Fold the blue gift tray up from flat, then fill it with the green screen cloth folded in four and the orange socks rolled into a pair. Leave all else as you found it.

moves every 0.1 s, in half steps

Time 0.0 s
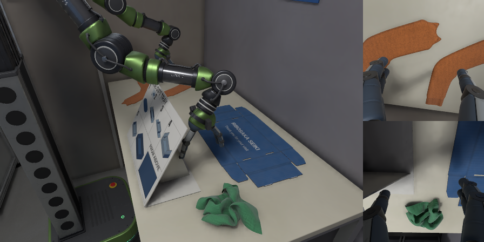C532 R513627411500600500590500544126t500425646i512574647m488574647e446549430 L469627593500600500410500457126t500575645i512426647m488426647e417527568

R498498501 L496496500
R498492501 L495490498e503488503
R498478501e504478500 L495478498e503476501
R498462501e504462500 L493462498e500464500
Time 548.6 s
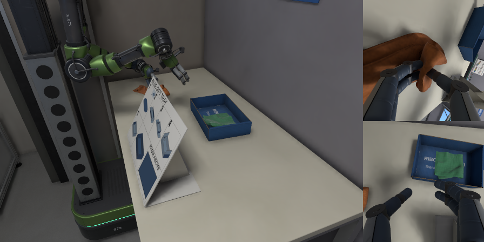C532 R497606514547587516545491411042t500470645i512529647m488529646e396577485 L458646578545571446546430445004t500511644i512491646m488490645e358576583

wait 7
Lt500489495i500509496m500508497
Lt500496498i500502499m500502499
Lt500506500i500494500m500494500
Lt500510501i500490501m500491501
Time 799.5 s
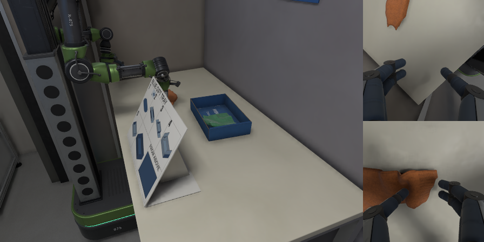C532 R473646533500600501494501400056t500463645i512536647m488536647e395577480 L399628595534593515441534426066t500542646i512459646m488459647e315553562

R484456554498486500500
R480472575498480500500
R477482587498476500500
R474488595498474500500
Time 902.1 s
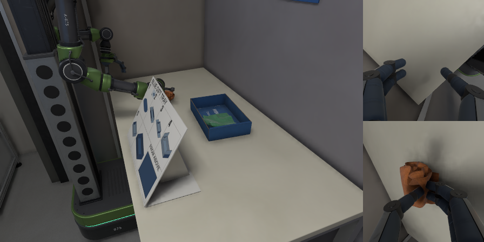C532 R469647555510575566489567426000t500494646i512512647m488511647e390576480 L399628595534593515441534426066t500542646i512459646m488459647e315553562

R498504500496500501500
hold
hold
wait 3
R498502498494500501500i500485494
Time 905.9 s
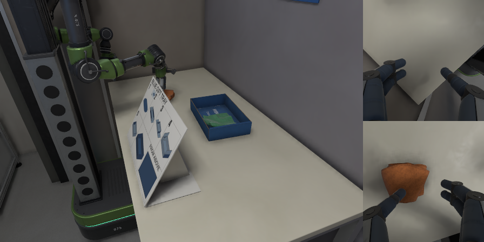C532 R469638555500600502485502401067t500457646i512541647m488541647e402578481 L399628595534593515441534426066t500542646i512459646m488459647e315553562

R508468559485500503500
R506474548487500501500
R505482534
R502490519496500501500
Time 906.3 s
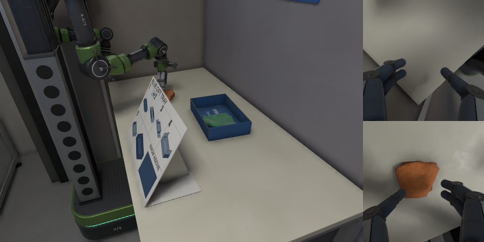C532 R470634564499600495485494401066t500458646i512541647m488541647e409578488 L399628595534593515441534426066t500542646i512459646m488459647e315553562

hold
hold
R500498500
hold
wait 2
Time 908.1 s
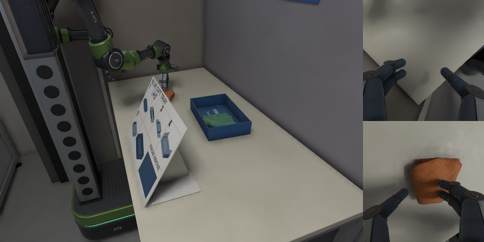C532 R471644577496598478486478404058t500462646i512537647m488537646e419575503 L399628595534593515441534426066t500542646i512459646m488459647e315553562

R498538500
R500528500498500500500
hold
hold
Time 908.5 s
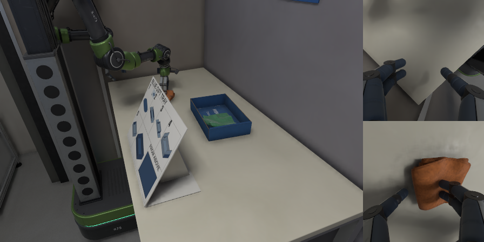C532 R471649577496597477486476404058t500462646i512537647m488537646e420575504 L399628595534593515441534426066t500542646i512459646m488459647e315553562

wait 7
Ri500500499
hold
hold
hold
hold
Ri500500501
hold
hold
Rm500499501
hold
hold
hold
Ri500499500
hold
Rm500500499
hold
R498502498
hold
R498504498502500500500
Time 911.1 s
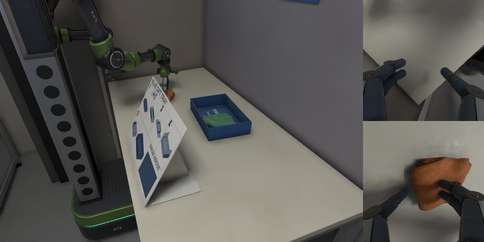C532 R471649577496597477486477404058t500462646i512537647m488537646e420575504 L399628595534593515441534426066t500542646i512459646m488459647e315553562

R500506500m500499500
R500506500504500499500
R500506500
hold
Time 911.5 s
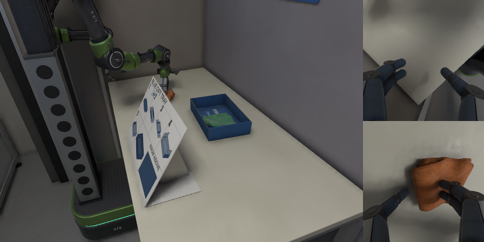C532 R471650577497598478485478404058t500462646i512537647m488537646e420575504 L399628595534593515441534426066t500542646i512459646m488459647e315553562

R498504498
R498504498502500500500
hold
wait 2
R500502498500500500500t500505500i500495500m500495501
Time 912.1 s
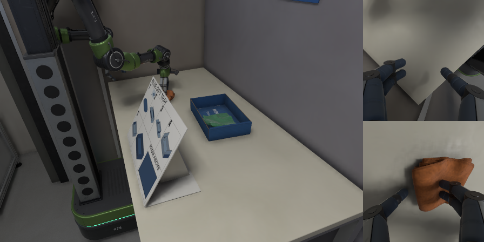C532 R471650577496598479485478403058t500462646i512537647m488537646e420575503 L399628595534593515441534426066t500542646i512459646m488459647e315553562

R499502496498500500500m500495500
R499502494496500499500t500505500i500495500
R498502491496500501500t500505500i500495500m500495500
R498504491494500501500t500505500i500495500m500495500
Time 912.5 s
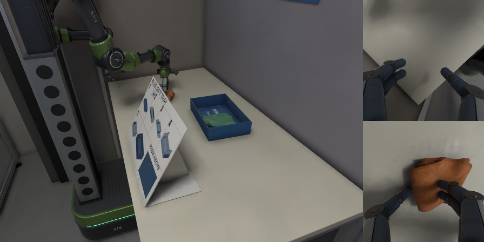C532 R470650576496597477485477404049t500467646i512534647m488534646e420575504 L399628595534593515441534426066t500542646i512459646m488459647e315553562

R498504491494500501500t500505500i500495500m500495500
R498502491492500500500t500505500i500495500m500495500
R498502491491500502500t500505500i500495500m500495500
R498502491489500502500t500505500i500495500
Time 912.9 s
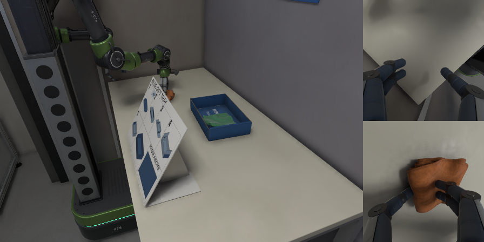C532 R470650575496596473485472405039t500473646i512529647m488530646e420575505 L399628595534593515441534426066t500542646i512459646m488459647e315553562

R498502489489500502500t500505500i500495500m500495500
R498502489487500501500t500505500i500495500
R498502489485500503500t500505500i500495500m500496500
R498504491483500502500t500505500i500495500m500496500
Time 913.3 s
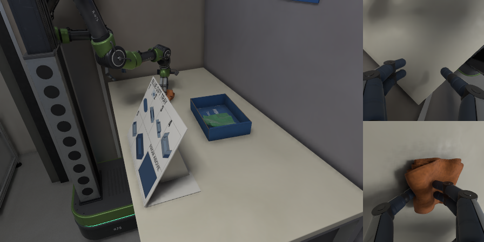C532 R470650573495594466486466407029t500479646i512524647m488526646e422574507 L399628595534593515441534426066t500542646i512459646m488459647e315553562

R500504492481500504500t500506500i500495500m500496500
R498504491477500503500t500506500i500495500m500496501
R500502492472500504500t500506500i500494500m500496501
R498504491466500505500t500507499m500495500
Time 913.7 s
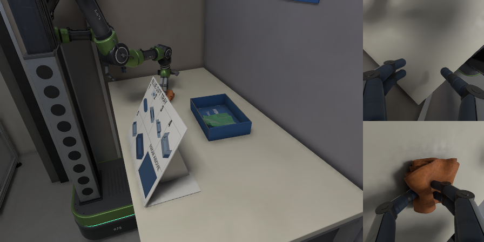C532 R470650572493589456486455412022t500483646i512521647m488523647e424572512 L399628595534593515441534426066t500542646i512459646m488459647e315553562

R498504491464500507500t500507499i500493499m500493499
R497504493471500504500t500502499i500493499m500493499
Ri500493499m500493499
Ri500493499m500493499
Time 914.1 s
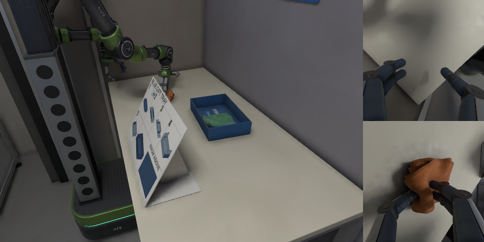C532 R470650571491581442488441420017t500486646i512519648m488520647e429568520 L399628595534593515441534426066t500542646i512459646m488459647e315553562

Ri500492499m500493499
Ri500495499m500493499
Rt500501500i500497499m500493499
Rt500504498i500494497m500495498
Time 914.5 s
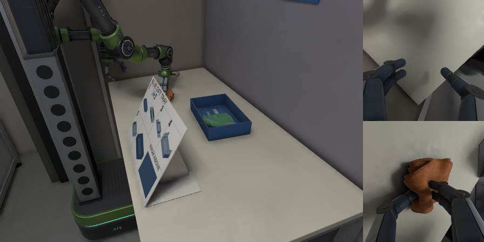C532 R470650571491580441488440421015t500485645i512517647m488518648e429568521 L399628595534593515441534426066t500542646i512459646m488459647e315553562

Rt500511496i500488496m500490496
Rt500517493i500483494m500485494
Rt500517492i500483494m500485494
hold
Rt500515493
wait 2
R500496500496500501500
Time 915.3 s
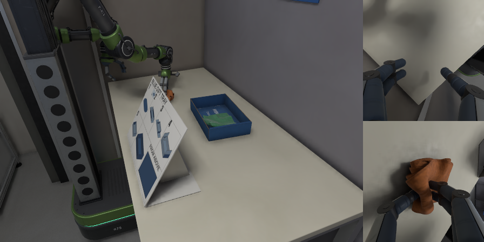C532 R470650571491580441488440421011t500488644i512516647m488517647e429568521 L399628595534593515441534426066t500542646i512459646m488459647e315553562

R500490498491500502500
R500480498
R499472496
R499464496
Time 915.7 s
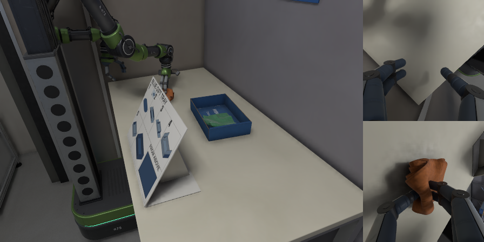C532 R470648571490578438488437423011t500488644i512515647m488517647e429567522 L399628595534593515441534426066t500542646i512459646m488459647e315553562

R497460493
R497458493
R499458494
R499458494
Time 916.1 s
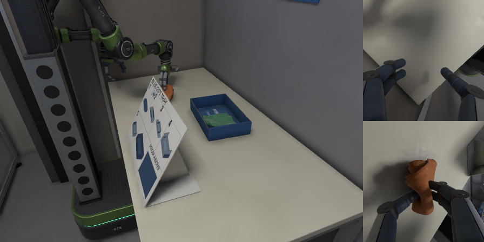C532 R470641570490578438488437423011t500488644i512515647m488517647e428568520 L399628595534593515441534426066t500542646i512459646m488459647e315553562

R499460494
R497460493
R499458494
R499458494
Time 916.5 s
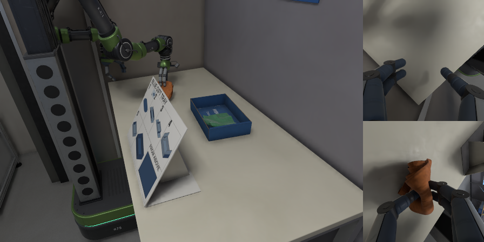C532 R470635569490578438488437423011t500488644i512515647m488517647e427569518 L399628595534593515441534426066t500542646i512459646m488459647e315553562

R499460494
R497468495
R497476495
hold
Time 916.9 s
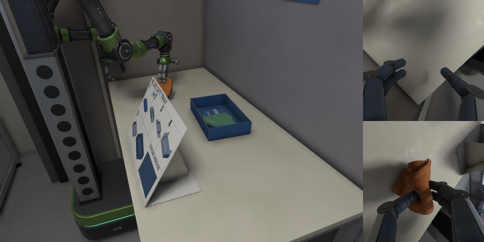C532 R469630569490578438488437423011t500488644i512515647m488517647e427570517 L399628595534593515441534426066t500542646i512459646m488459647e315553562

R498492498
hold
hold
hold
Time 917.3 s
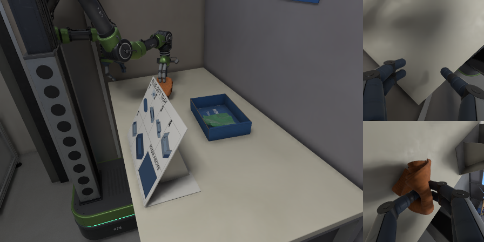C532 R469629569490578438488437423011t500488644i512515647m488517647e427570517 L399628595534593515441534426066t500542646i512459646m488459647e315553562

hold
hold
R498498498
hold
R499498496
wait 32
R500498500
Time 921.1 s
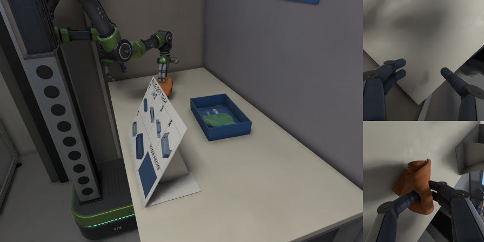C532 R469629568490578438488437423011t500488644i512515647m488517647e426570517 L399628595534593515441534426066t500542646i512459646m488459647e315553562

R500488500e500490502 L498488498e503490495
R498472500e500474500 L498474498e503474495
R498458498e500458500 L498458498e503458495
R498454498e500454500 L498454498e502454498
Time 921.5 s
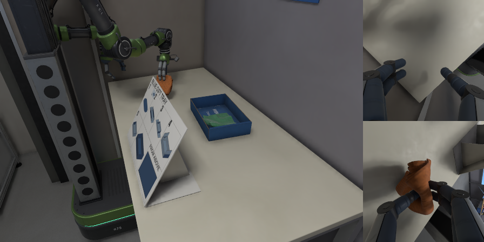C532 R469625568490578438488437423011t500488644i512515647m488517647e426567517 L399624595534593515441533426066t500542646i512459646m488459647e315550561

R498464498e500462500 L498464498e500462498
hold
hold
hold
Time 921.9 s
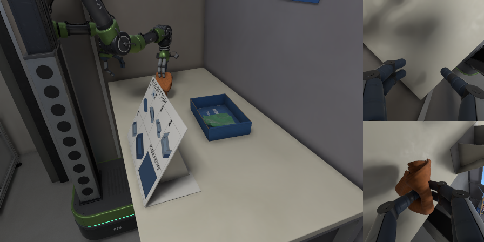C532 R469622568490578438488437423011t500488644i512515647m488517647e426562517 L399621595535593515441534426066t500542646i512459646m488459647e315545561

hold
hold
hold
hold
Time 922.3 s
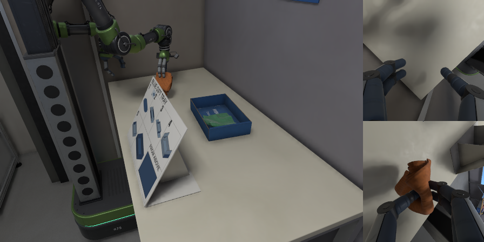C532 R469622568490578438488437423011t500488644i512515647m488517647e426562517 L399620595535593515441534426066t500542646i512459646m488459647e315545561

hold
hold
hold
hold
